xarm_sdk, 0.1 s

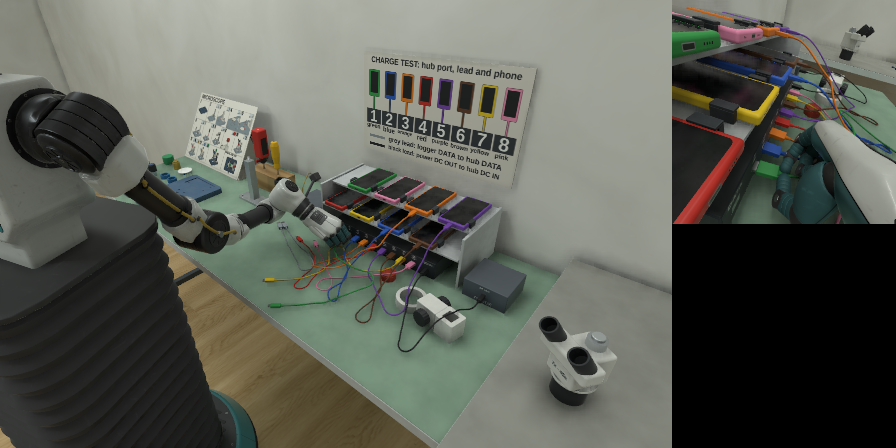R 534 -393 767, 34 -30 -89, -39 -91 16, 0, tips 17 37 106, 19 51 108, 7 44 71, -10 40 63, -21 39 56. Base. Camera -380 -785 1442, 78 35 -52, 39 -92 -4
arm.set_servo_cartesian([534.0, -392.5, 767.2, 170.1, -25.4, -18.9])
arm.set_gripper_position(0)
arm.move_thumb(17.0, 36.7, 106.2)
arm.move_index(19.4, 51.3, 107.6)
arm.move_middle(6.6, 44.0, 70.6)
arm.move_ring(-9.8, 40.3, 62.6)
arm.move_little(-21.1, 39.5, 56.4)
base.move(0.0, 0.0, 0.0)

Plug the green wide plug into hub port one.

arm.set_servo_cartesian([538.0, -391.9, 769.4, 170.1, -25.5, -18.9])
arm.move_thumb(20.0, 54.7, 95.2)
arm.move_index(23.4, 35.3, 95.6)
arm.move_middle(6.6, 44.0, 67.6)
arm.move_ring(-9.8, 40.4, 60.4)
arm.move_little(-20.2, 40.4, 54.3)
base.move(0.1, -0.1, 0.0)
